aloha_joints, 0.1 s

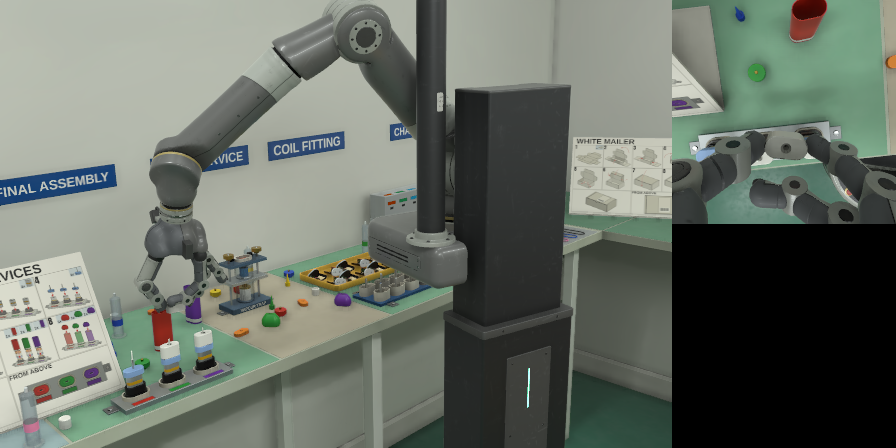R joints -105 39 -32 98 -5 50 147, 209 571 965, 25 3 -97, 9 -100 -1, 34, tips 0 -28 175, 30 115 165, 0 30 180, -30 -16 151. Torso joints 797. Base. Camera -1099 910 1434, 86 -46 -24, -48 -88 -3
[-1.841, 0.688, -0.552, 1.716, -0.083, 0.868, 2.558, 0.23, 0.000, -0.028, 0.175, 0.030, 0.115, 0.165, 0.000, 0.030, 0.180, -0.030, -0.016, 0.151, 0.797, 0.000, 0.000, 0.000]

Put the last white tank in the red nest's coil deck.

[-1.849, 0.753, -0.514, 1.590, -0.093, 0.912, 2.525, 0.13, 0.000, -0.026, 0.174, 0.030, 0.115, 0.164, 0.000, 0.026, 0.179, -0.030, -0.016, 0.151, 0.797, 0.000, 0.000, 0.000]
